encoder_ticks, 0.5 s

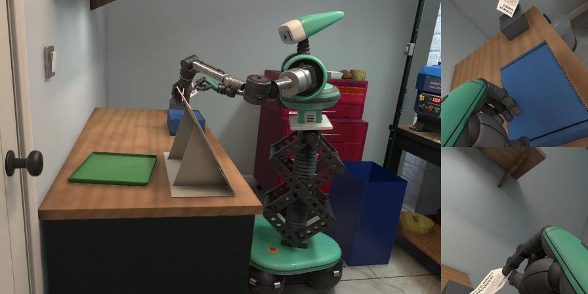R joints 14 48 -13 108 -43 -11 97, 625 -275 992, 85 23 -47, 48 0 88, 0, tips 12 46 122, 23 47 124, 6 44 69, -10 40 62, -21 39 55. L joints 82 55 -64 88 100 -72 -32, 562 216 987, -1 0 -100, -48 87 1, 30, tips 15 -24 124, 21 -70 126, 4 -69 125, -12 -70 122, -28 -72 109. Torso joints 237. Base. Camera 170 1885 1303, 12 -95 -28, -99 -15 8
2209,2600,1904,3273,1560,1925,3154,0,12,46,122,23,47,124,6,44,69,-10,40,62,-21,39,55,2978,2679,1325,3050,3183,1234,1679,30,15,-24,124,21,-70,126,4,-69,125,-12,-70,122,-28,-72,109,237,0,0,2048

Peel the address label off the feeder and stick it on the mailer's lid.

2212,2661,1896,3308,1602,1892,3169,0,17,56,118,19,36,118,6,44,64,-10,41,57,-21,40,52,2978,2679,1325,3051,3182,1234,1679,30,15,-24,124,21,-69,125,4,-69,126,-13,-70,122,-28,-72,109,237,0,0,2048
